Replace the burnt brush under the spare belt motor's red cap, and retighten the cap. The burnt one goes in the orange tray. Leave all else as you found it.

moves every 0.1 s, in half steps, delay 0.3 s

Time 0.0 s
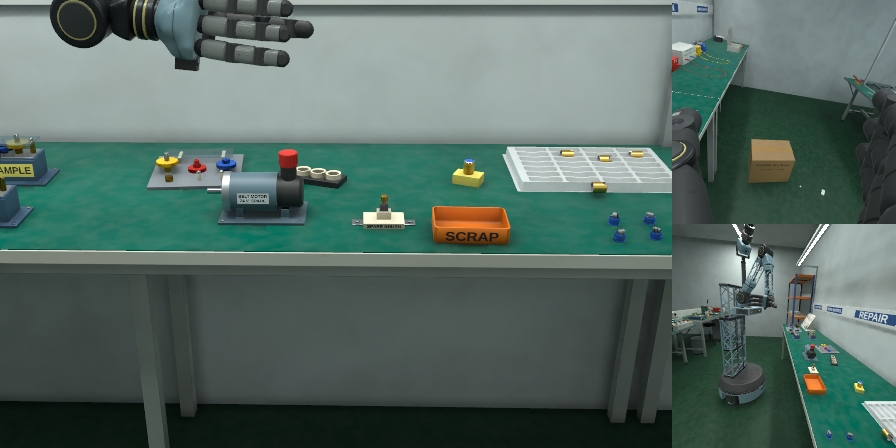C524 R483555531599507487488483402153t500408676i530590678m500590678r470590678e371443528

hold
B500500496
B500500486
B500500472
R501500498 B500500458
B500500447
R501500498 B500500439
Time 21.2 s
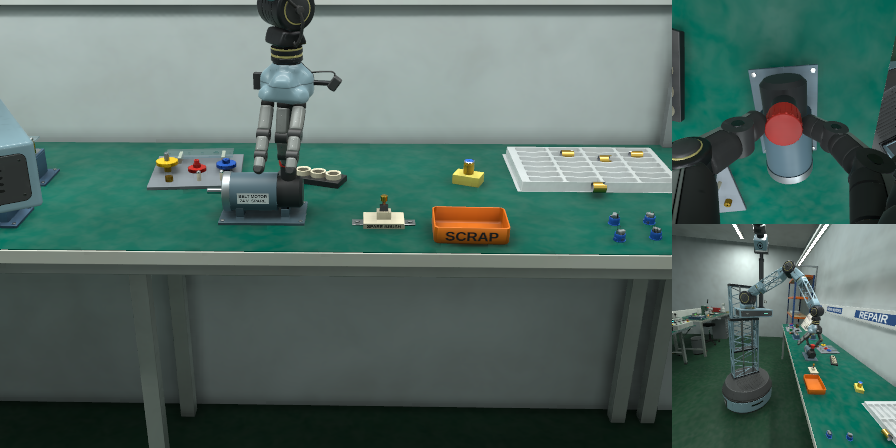C524 R477634635500600500502500400029t500472676i530621661m500525678r470616664e414481584

R500496498500398500500i500492506e548488463
R500496498500398500500i500492505r500497502
R499496496502396501500i500493505
R499496496502394501500
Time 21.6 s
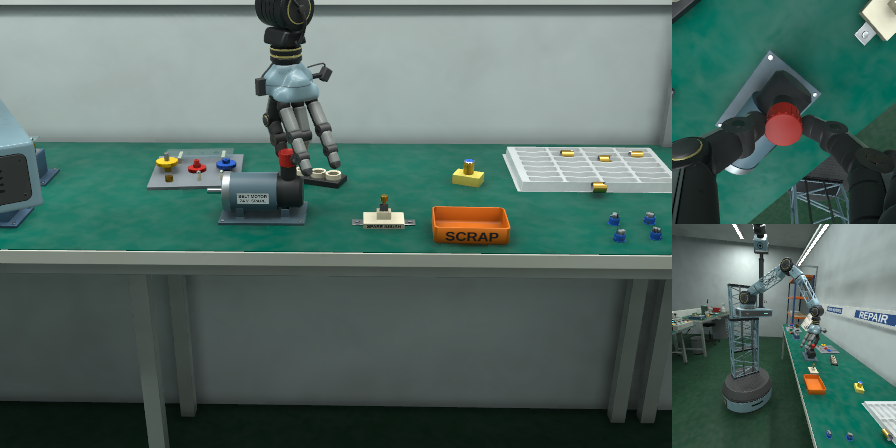C524 R477634635501600500565499424029t500473676i530613667m500525678r470611668e421479579

R499496496500394500500t500521492i500496502m500468486r500499501
R499496496500394500500i500501499r500498501
R501496496500394500500r500499500
R501496496500394500500i500498501
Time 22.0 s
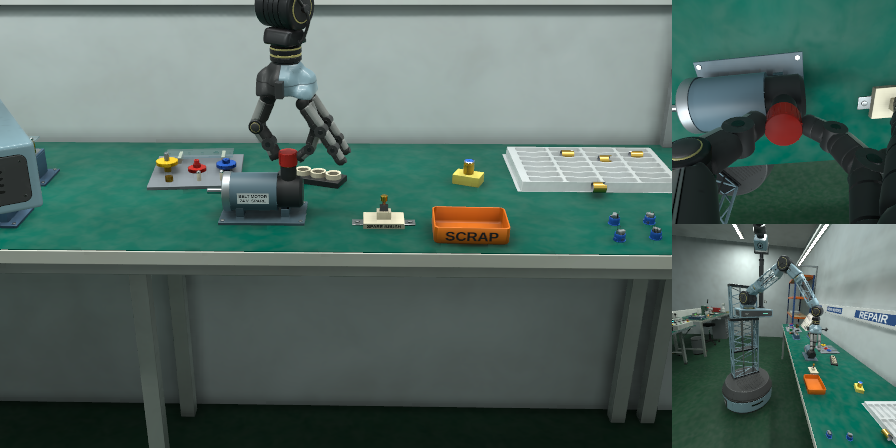C524 R476634635500600500600500503029t500472676i530605672m500524678r470609670e433477571

R501496496500396500500
R501496498500398502500
R503496497500398502500
R503496497500398500500i500498501
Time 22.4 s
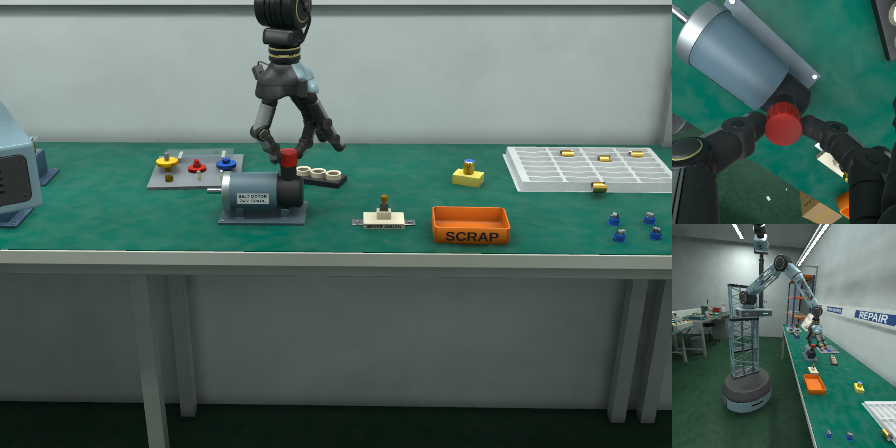C524 R476634635501600500568500574029t500473676i530603673m500525678r470602674e442478564

R503496497500398500500
R503496497500400500500
R504496499500402500500i500498501
R504496499500402500500e543520466
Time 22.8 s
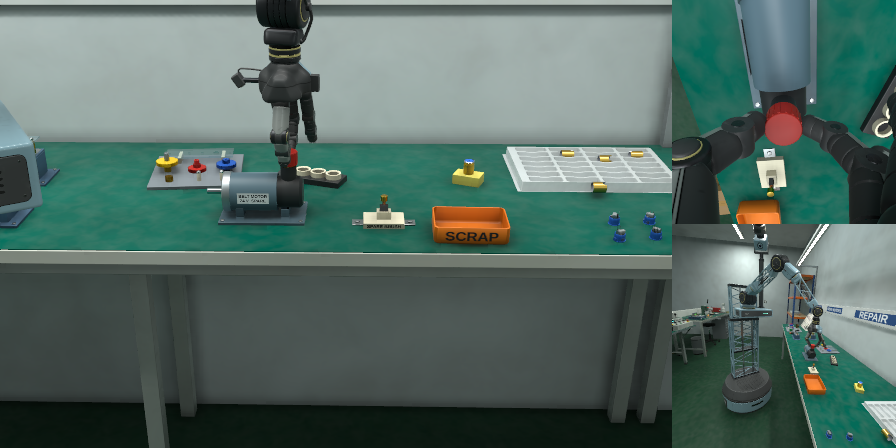C524 R476634635500600500506500600029t500472676i530601674m500524678r470602674e449480559

R504496499500402500500
R504496499502404500500
R502494501502404500500
R502494501500406500500
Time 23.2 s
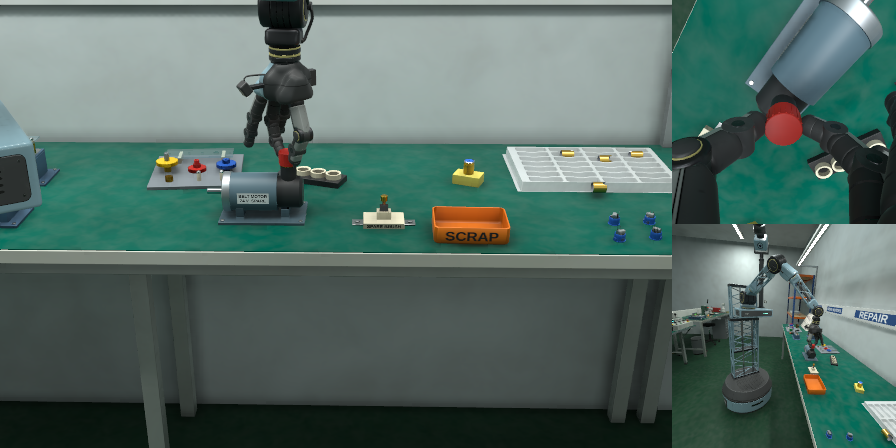C524 R476634635500600499437500577029t500473676i530600675m500525678r470602674e458484553

R502494501500408500500
R500496502502408500500e532528473
R500496502502408500500e551548458
R500496502500410500500e568576444
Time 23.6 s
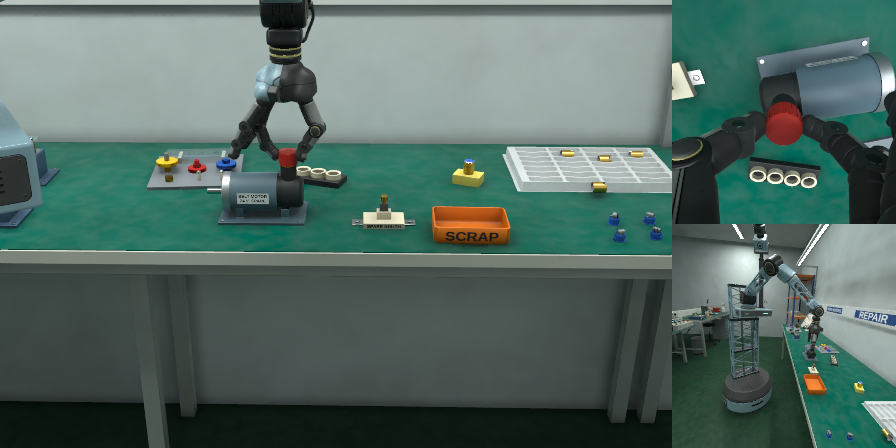C524 R476634635500600500401500516029t500473676i530600675m500525678r470602674e466489547

R500494502500412500500e565584447
R500494502502414500500
R499494502502416500500e522532480
R497494503502416500500
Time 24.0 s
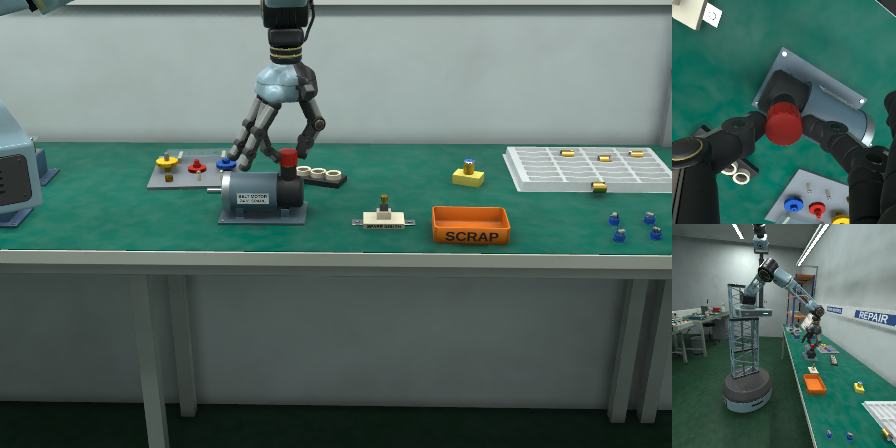C524 R476634635500600499418499443029t500473676i530600675m500525678r470602674e480504536

R497494503500424500500
R497494503500436500500t500515495i500499500m500476491r500505497e508518492
R496494501502456500500t500505499m500491498r500502499
R496494501502476500500t500499500i500501500m500499500r500501500
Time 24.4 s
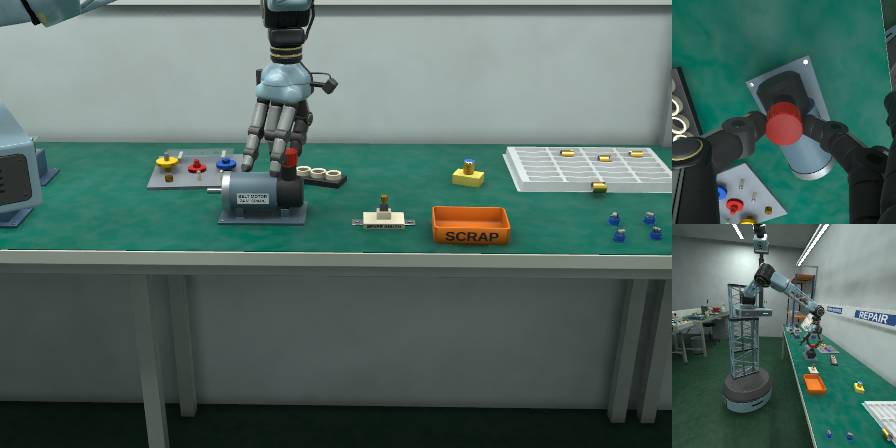C524 R476634635500600500460500408029t500473676i530600675m500525678r470602674e484509533

R496496501i500501500m500500499r500499500
Rt500500499m500500499
Rt500499499m500500499
Rt500497500i500504497m500502500r500505497
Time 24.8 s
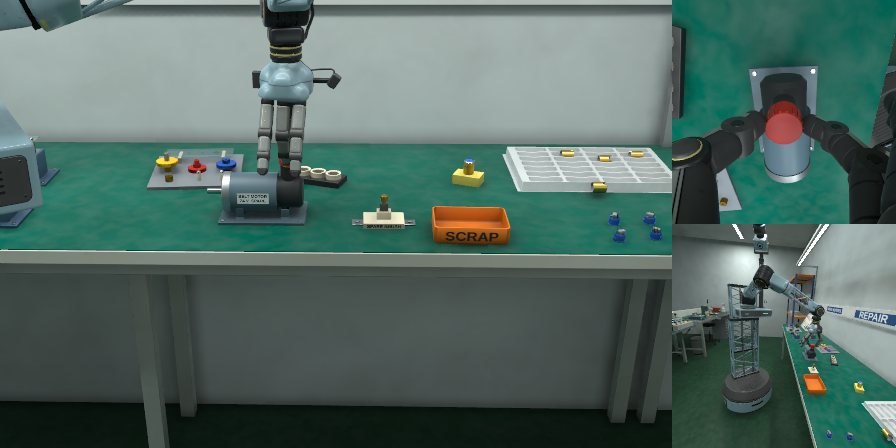C524 R476633635500600500488500401033t500471676i530600675m500527679r470602674e485512532

Rt500493500i500511493m500506499r500511494
Ri500515491m500506499r500515490
Ri500516489r500514490
R500502498t500498500i500513490m500501500r500512490
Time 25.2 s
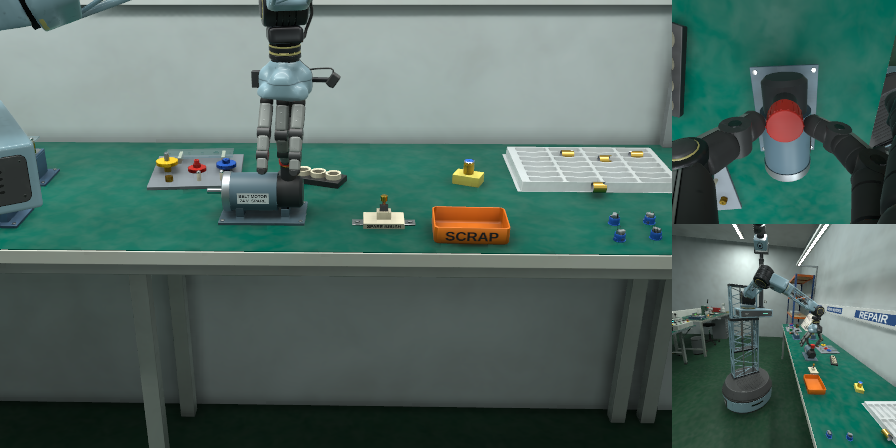C524 R476633636500600500487500401038t500469676i530603672m500530678r470606671e485512532

Ri500505495r500508493
Ri500504497r500506495
Ri500505496
hold
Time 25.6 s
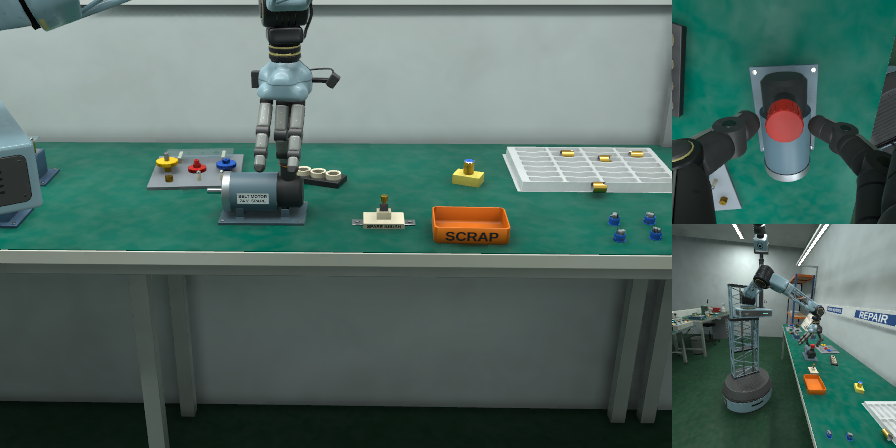C524 R476634635500600500487500401047t500464676i530617664m500534678r470620661e485512532

R500500500500514500500i500505496
R500500500500540500500i500504496
R500500500500562500500e493486506
R500498500500576500500i500504496
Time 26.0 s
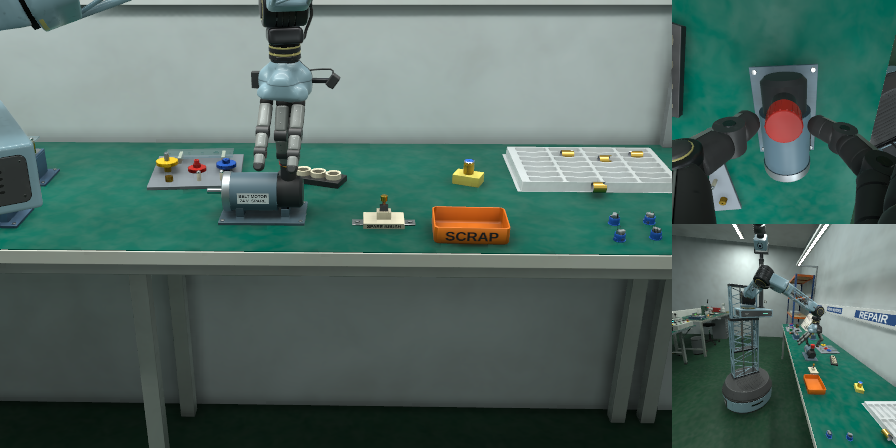C524 R476634635500600500483500401046t500464676i530621660m500533678r470625657e485511532

R501498498500584500500i500503497
R501498498500586500500e486476512
R500500500499586502500e478468520
R500502500499586502500i500503497e451436543
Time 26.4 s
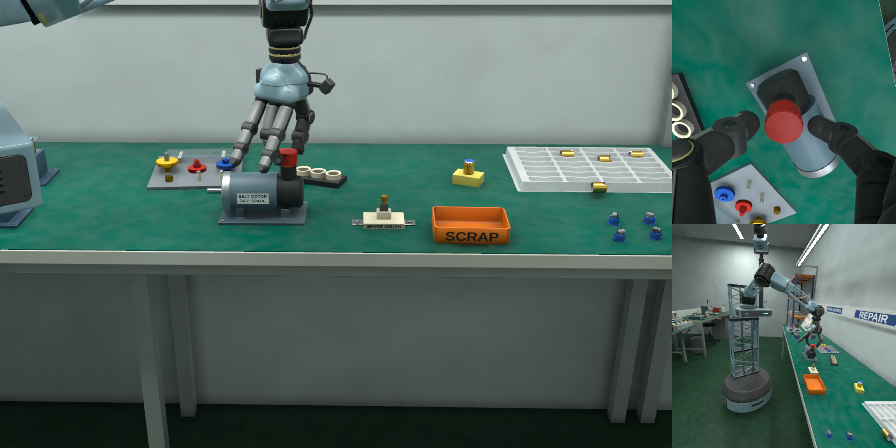C524 R476634635500600500441500419046t500464676i530621660m500533678r470625657e483509533

R498500500500588500500e428414559
R498496500500592498500i500503497
R502496500500592500500i500503497
R503500497500592500500i500503497
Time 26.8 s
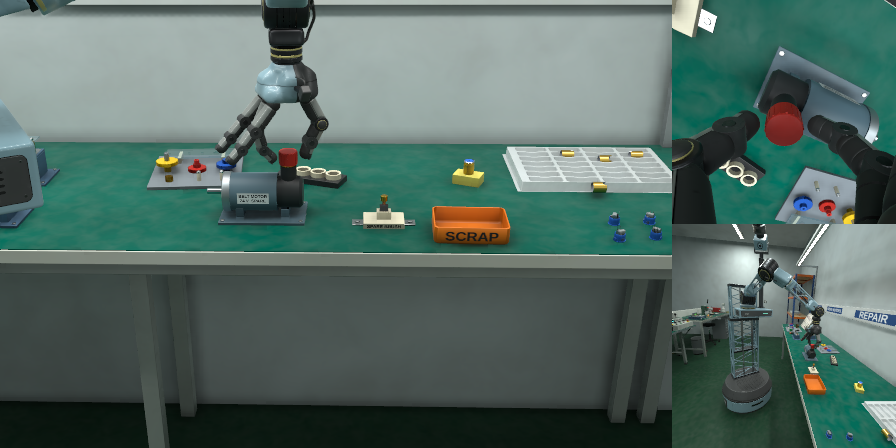C524 R476634635499600500404499472046t500464676i530619662m500533678r470625657e477499539

R500498500500592500500i500503497
R498498500500592500500i500503497
R502500500498592500500
R500500498499594502500i500505496
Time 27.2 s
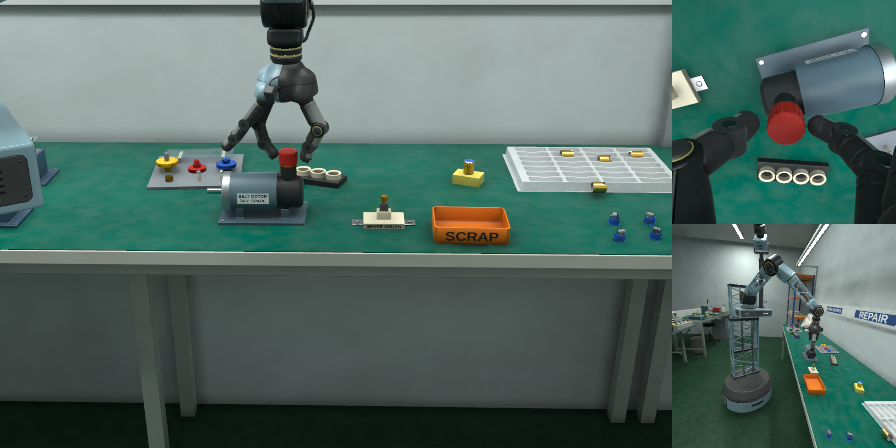C524 R476634635500600500409500541046t500464676i530617663m500533678r470625657e466488547

R500500500500596500500i500506495
R500500500500596500500i500505496
R500500498500596500500i500505496
R500498500500598500500i500505496
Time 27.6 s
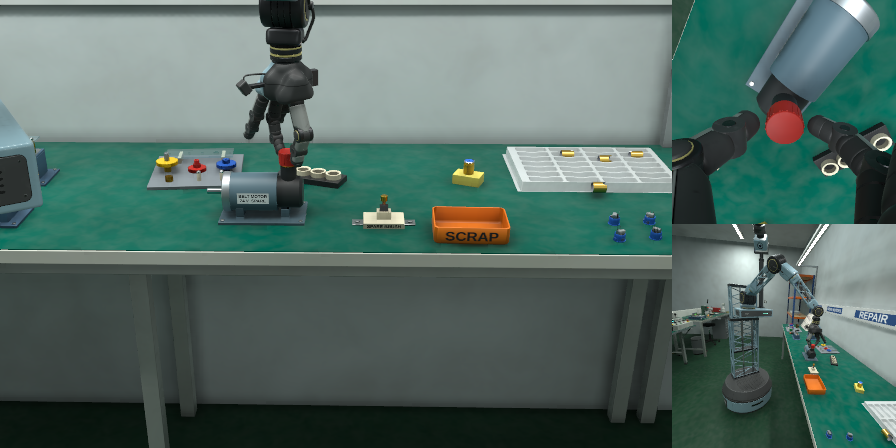C524 R476634635500600500466500594046t500464676i530618663m500533678r470625657e456482554

R498498499500600500500i500505496
R500500500500602500500
R500500500499602502500
R500500500500602502500i500502498
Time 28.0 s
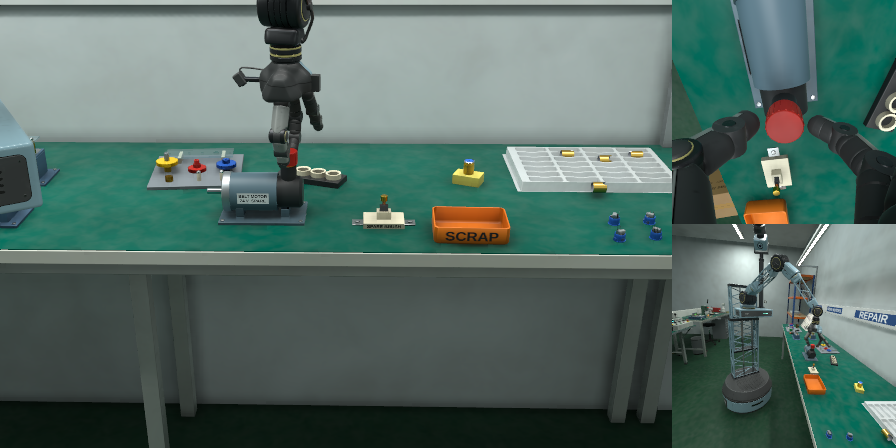C524 R476634635500600500531500595046t500464676i530622659m500533678r470625657e449480559

R500500500500604500500
R500500500498606500500e460496529
R500500500498606500500
R500502498500606500500
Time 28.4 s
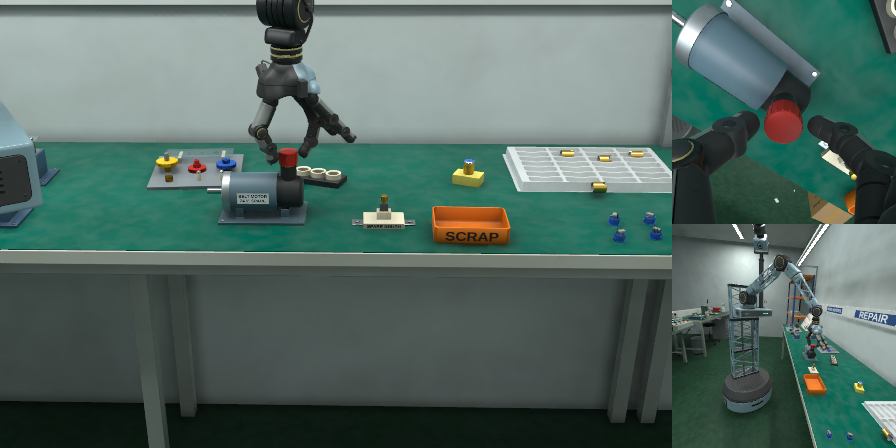C524 R476634635500600500593500537046t500464676i530623659m500533678r470625657e438477567

R500500498500604500500
R500500500498604500500
R500502500498606500500
R500502500500604500500
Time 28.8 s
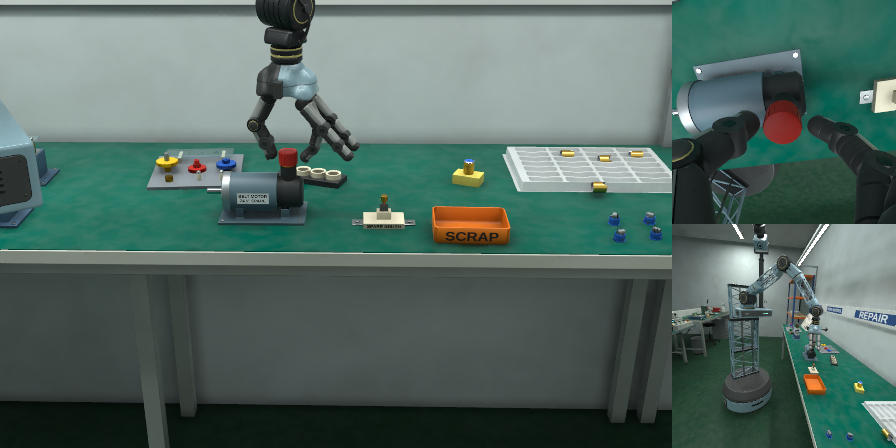C524 R476634635500600500594500467046t500464676i530623659m500533678r470625657e431477572

R500500500500602500500
R502498500498600500500
R500500500498598500500
R500500500500588500500
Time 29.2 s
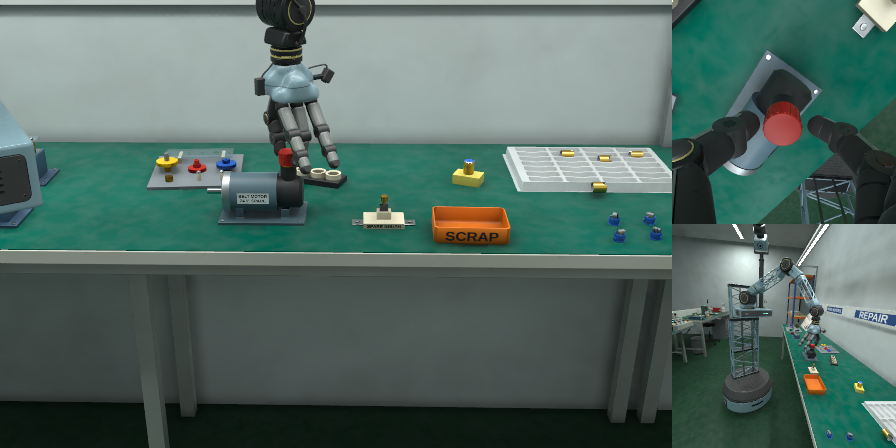C524 R476634635500600500543500410046t500464676i530623659m500533678r470625657e422478579

R500502498500572500500t500501500i500502498
R501500498498548500500t500504500m500496500
R500500500498524500500t500508500m500492500
R500500500500510500500t500511500m500490500
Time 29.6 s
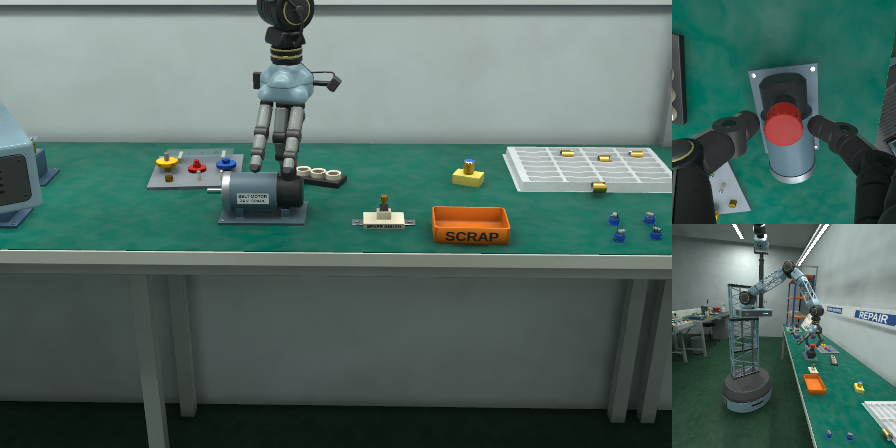C524 R477634634500600500474500403046t500464676i530623659m500533678r470625657e413481585

R501500498500502500500t500504499i500502498m500494499
R500500498500478500500t500512496i500499501m500482494r500497503
R500500500500450500500t500521492i500496504m500469487r500493506
R500498500501424498500t500525490i500492506m500464483r500491508
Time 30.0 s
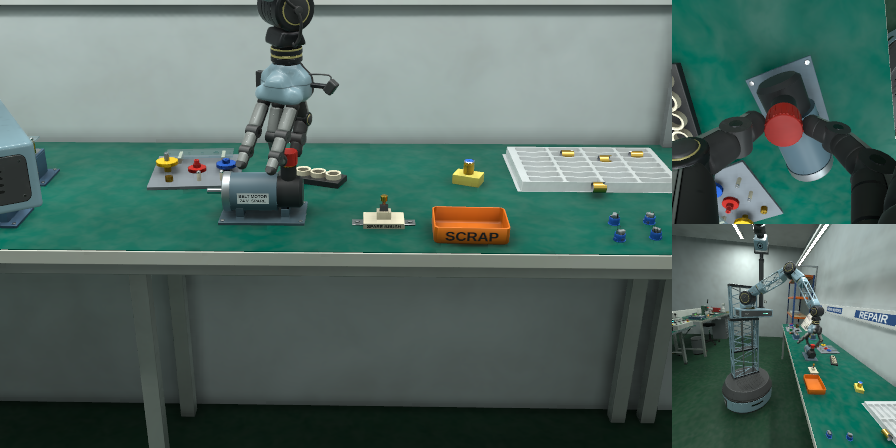C524 R477634634500600500457500410033t500471676i530622659m500527678r470625657e410483587

R500498500501408498500t500526490i500491507m500464483r500492506
R500496498500400500500i500492506r500492506e548484467
R500496498500398500500i500492505r500493505
R500496498502396500500i500494504
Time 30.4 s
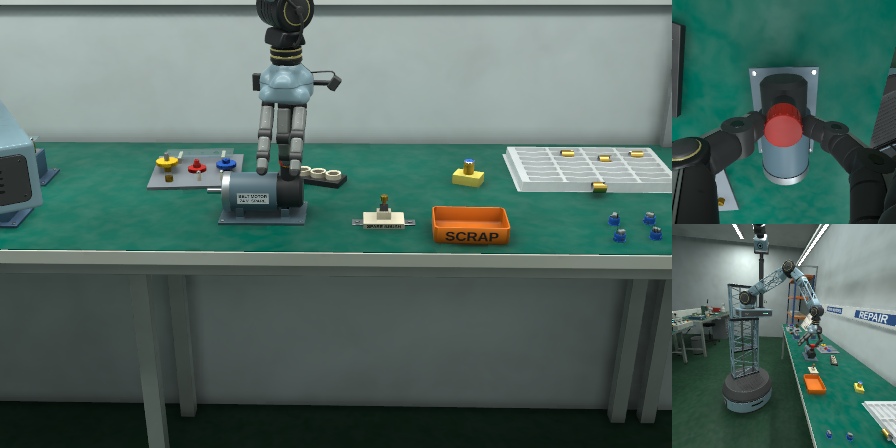C524 R477634635501600500499500400029t500472675i530616664m500524677r470618663e413481584

R500496498502394500500i500495503
R500496498500394500500i500494503r500501499
R499496496500394500500
R499496496500394500500i500496502
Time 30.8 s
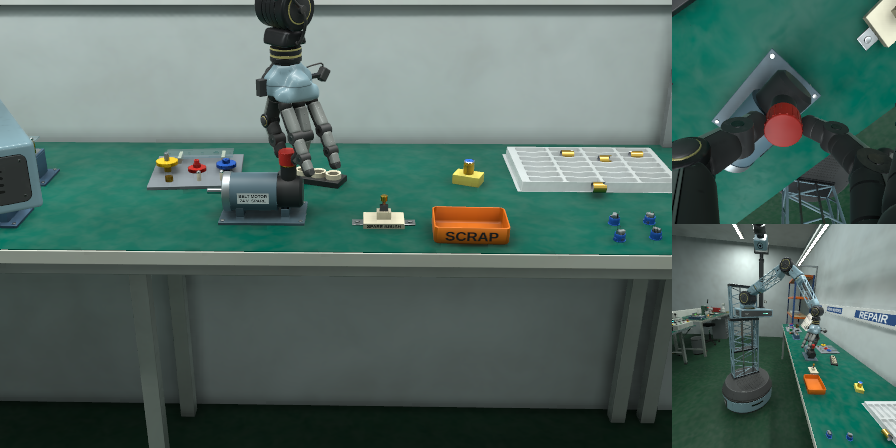C524 R476634635500600500576500435029t500473675i530607671m500524677r470606671e425478576

R501496496500394500500i500495502
R501496496500394500500
R501496496500392502500i500495502
R501496496500394502500
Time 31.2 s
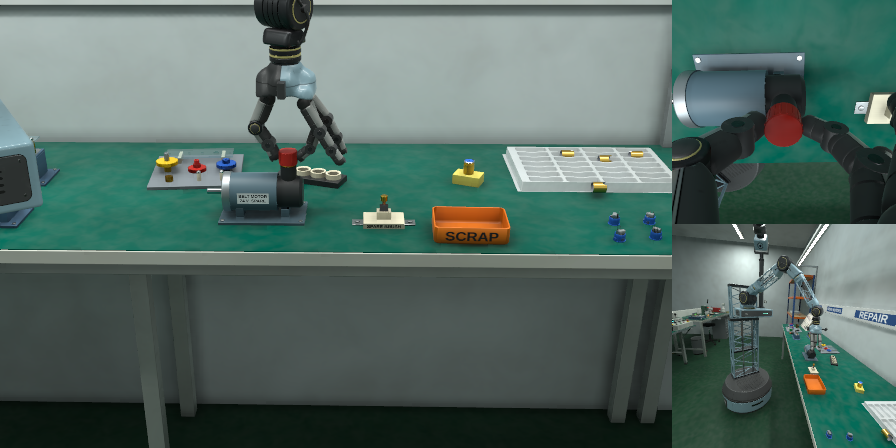C524 R476634635501600500599499510029t500473675i530600674m500525677r470603673e434477570

R501496496502398500500e550506461
R501496496502398500500
R503496497500398500500
R503496497500400500500
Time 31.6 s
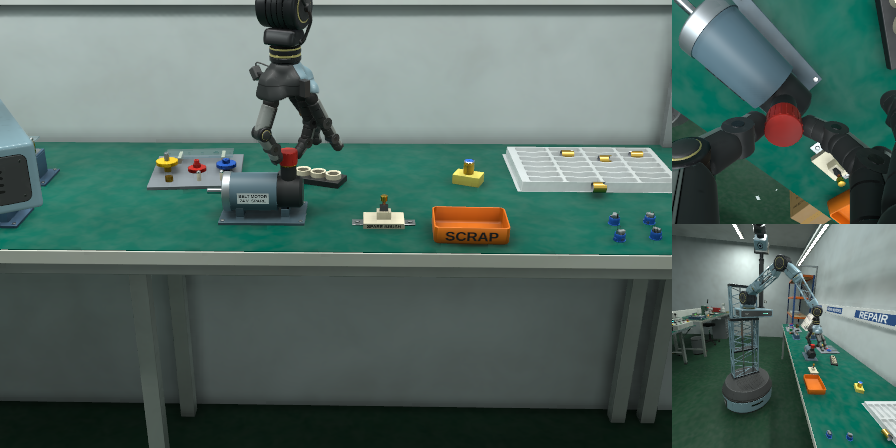C524 R476634635500600500569500572029t500473675i530596675m500525677r470603674e441478565

R503496497500402500500
R503496497500402500500
R504496499500402500500
R504496499500404500500
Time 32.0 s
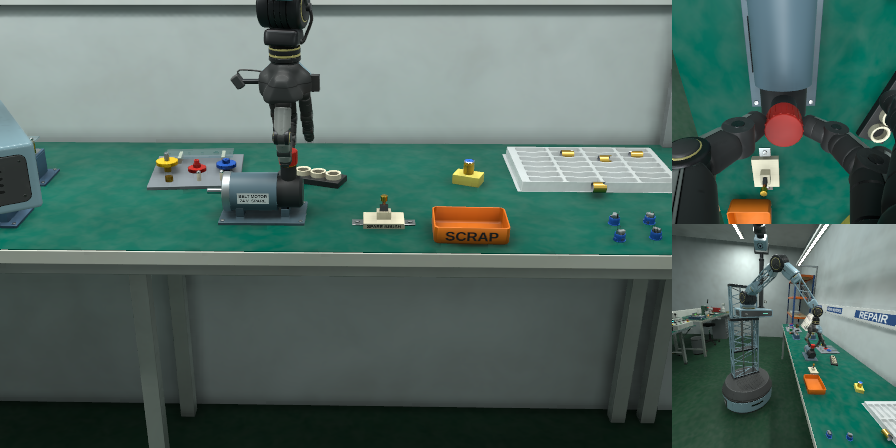C524 R476634635500600500491500600029t500473675i530596676m500525677r470603674e453481557

R502496500500406500500
R502496500502406500500
R502496500502406500500
R502496500500408500500
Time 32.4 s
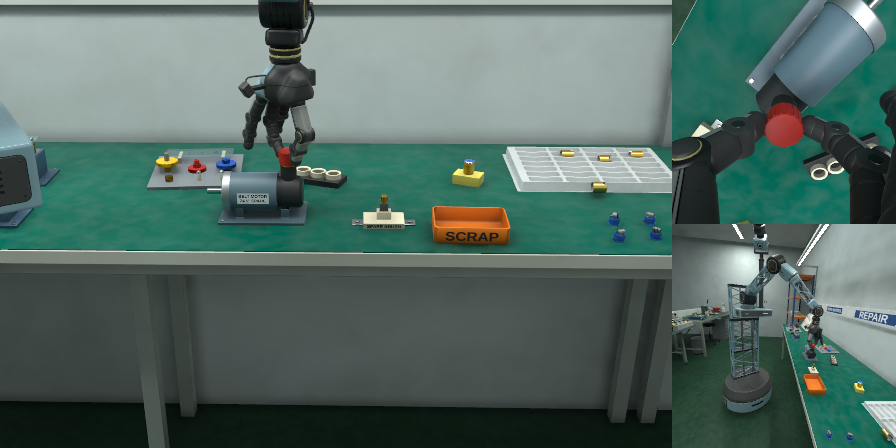C524 R476634635500600500433500574029t500473675i530596676m500525677r470603674e459485552

R502496500500408498500e534526473
R500496500500408500500e543536465
R500496500500408500500e560560450
R500496500500410500500e570584441
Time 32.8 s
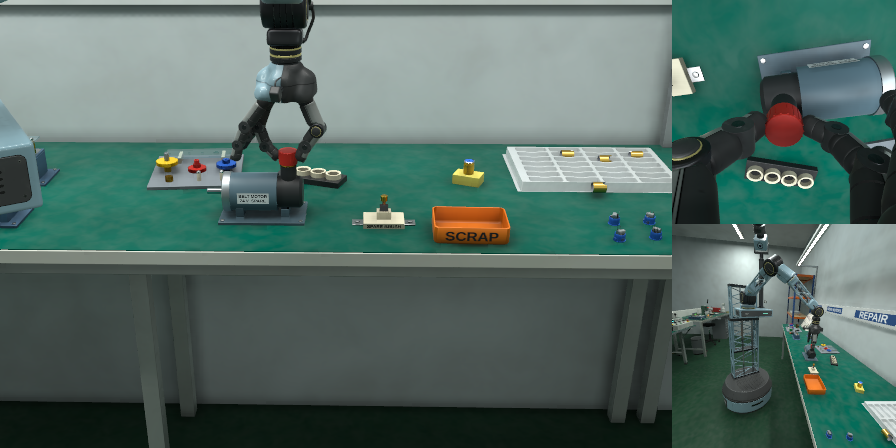C524 R476634635500600500400500504029t500473675i530596676m500525677r470603674e469491545

R500496500502414500500e554570451
R500494500502416500500
R498496500500414500500e516526483
R498500500500416500500
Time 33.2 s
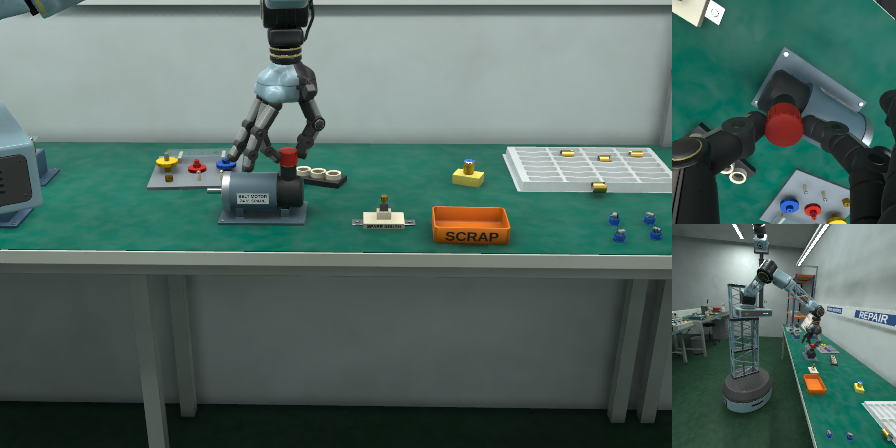C524 R476634635500600499415500447029t500473675i530596676m500525677r470603674e479502537

R500502500500424500500
R500500500500438500500e510520491
R498498500500460500500
R500498500500480500500
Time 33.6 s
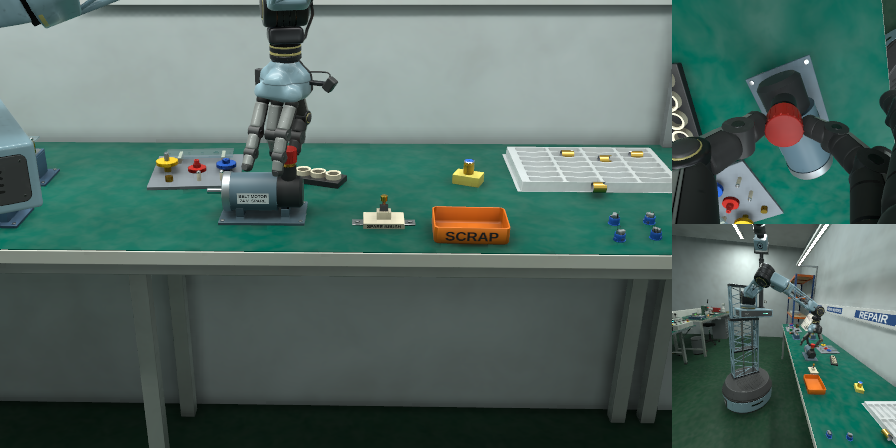C524 R476634635500600500469500405029t500473675i530596676m500525677r470603674e484510532

R498494499500492500500
R498494499
R500496500
R500498500
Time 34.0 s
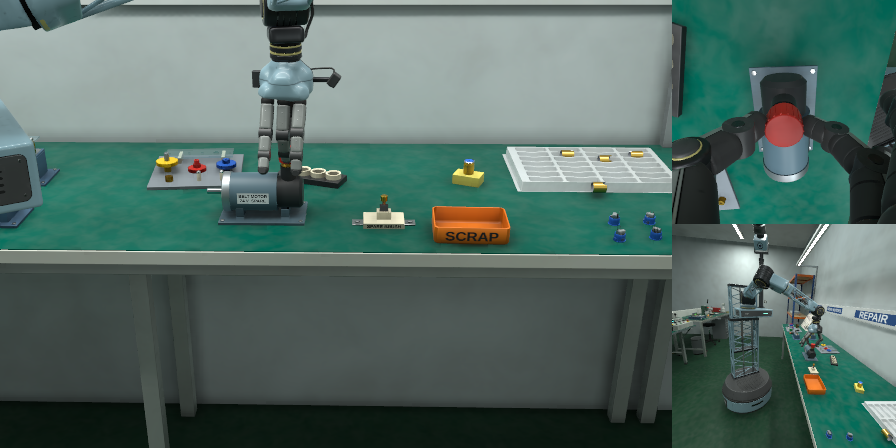C524 R476633635500600500489500401029t500473675i530596676m500525677r470603674e485512531

hold
hold
R500486500
R500472500
R493464506500506500500
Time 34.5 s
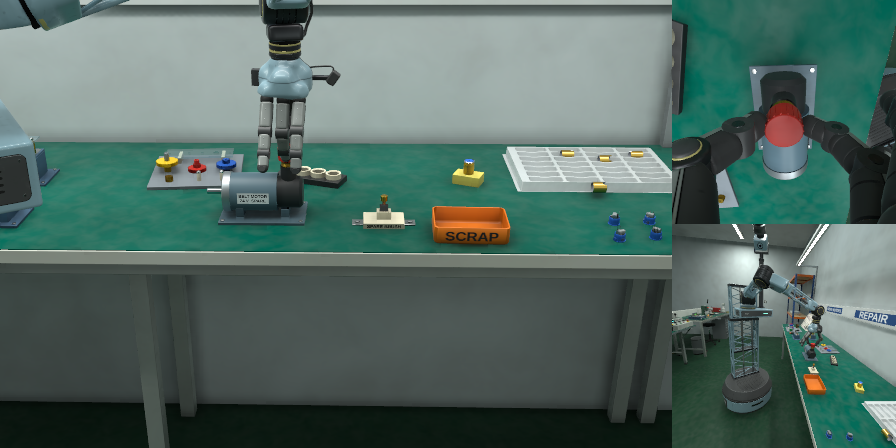C524 R476632635500600500489500401029t500473675i530596676m500525677r470603674e485512531

R486466512500514500500
R478480520500524500500
R475492525500530500500e489498523
R475498525500534500500e488498526
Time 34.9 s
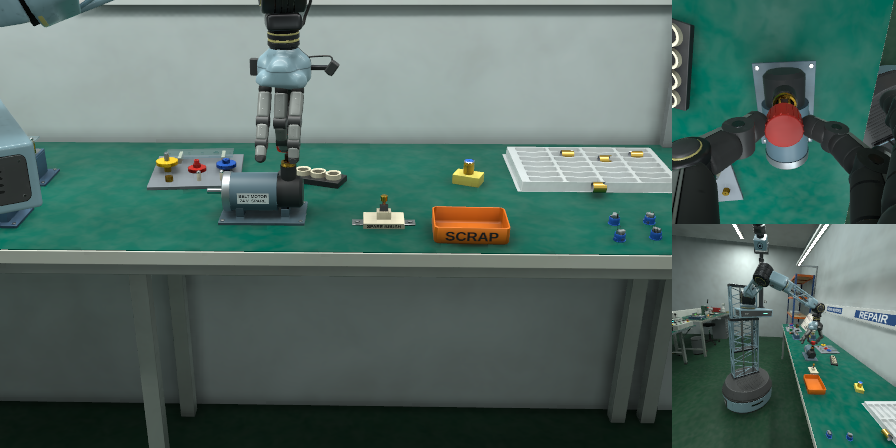C524 R475627636500600500486500401029t500473675i530596676m500525677r470603674e484508531

R477500522500536500500e486494526
R475500523500536500500
R479498522500536500500
R480498519500534500500
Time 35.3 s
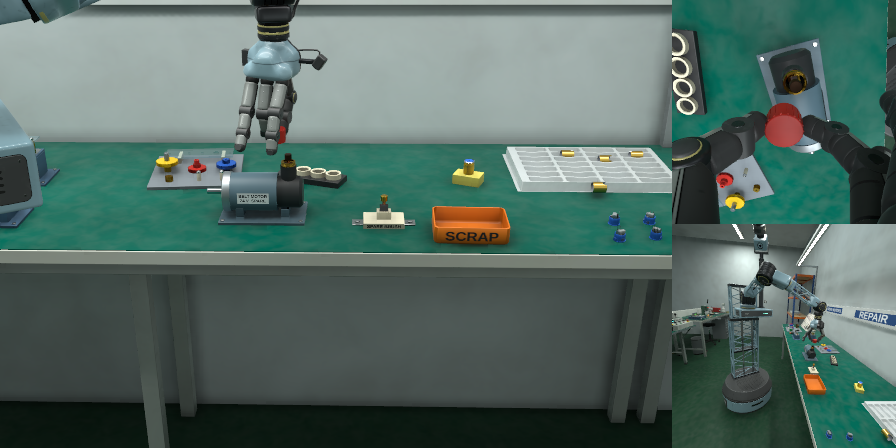C524 R470625641500600500464500407029t500473675i530596676m500525677r470603674e481506536

R480500519500534500500
R478500520500536500500
R478500520500536500500
R478500518500536500500e488498519
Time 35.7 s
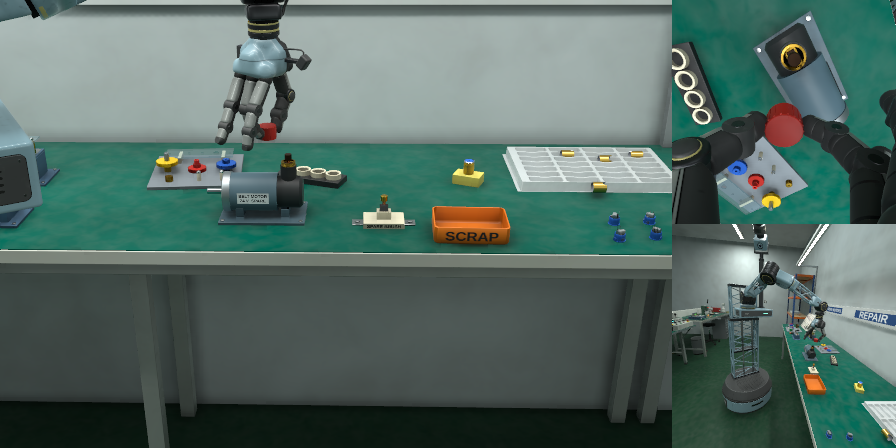C524 R464625646500600500437500422029t500473675i530596676m500525677r470603674e477504543

R480500517500536500500
R482502519500534500500
R480502519500534500500
R482506517500536500500
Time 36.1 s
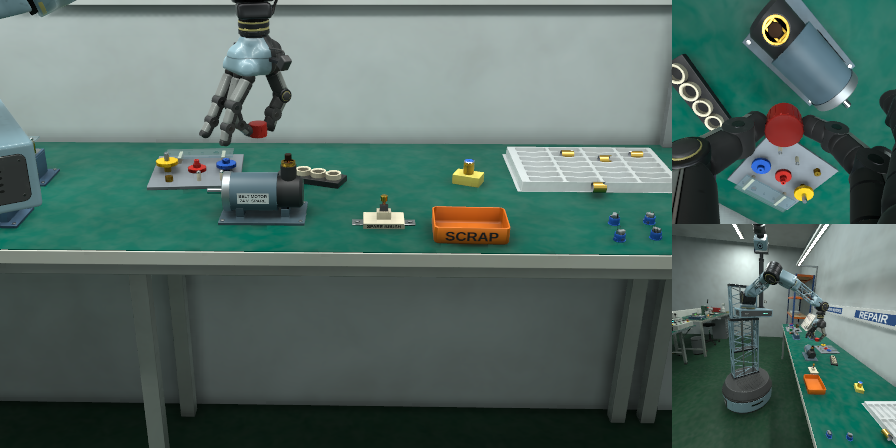C524 R460625650500600500418500442029t500473675i530596676m500525677r470603674e473503548

R482508517502536500500
R482514519502534500500
R480524519500532500500
R478552520500520502500e492536533
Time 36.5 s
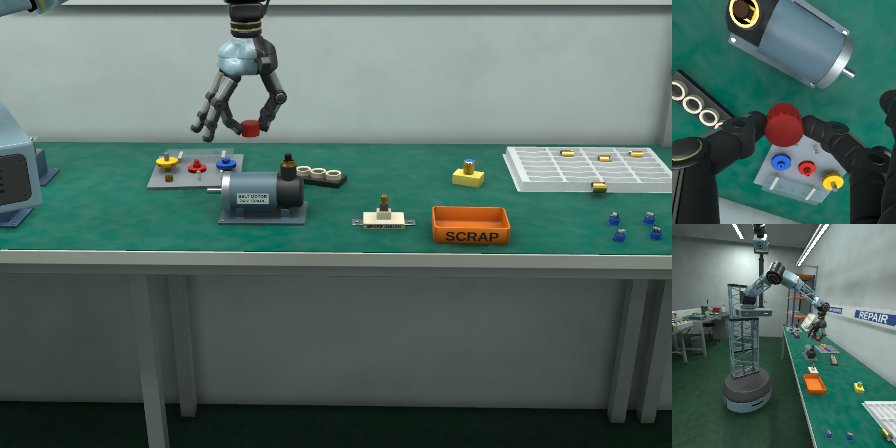C524 R456626654500600500406500466029t500473675i530596676m500525677r470603674e469501553

R478580520e497556536
R488594511500500500500e499562535
R495592505e501558527
R500580500
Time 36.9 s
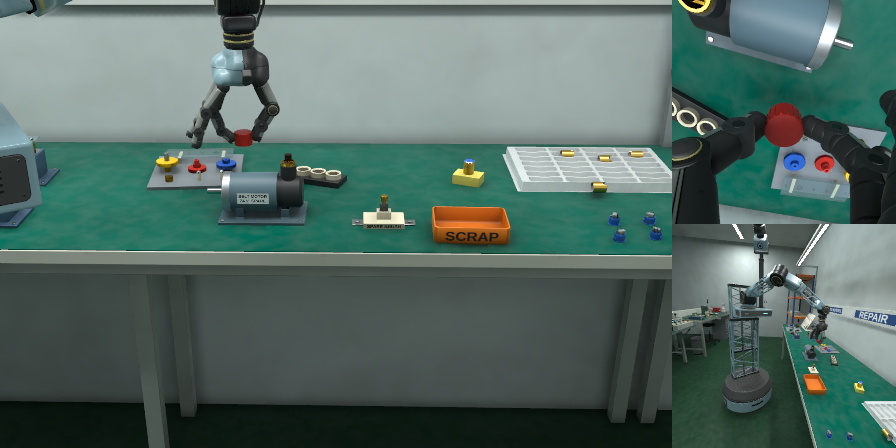C524 R451635658500600500402500481029t500473675i530596676m500525677r470603674e467505558

R501566498
R500548500
R500536500t500519493i500499501m500471488r500504498
R502526500t500506498i500499500m500490497r500502499
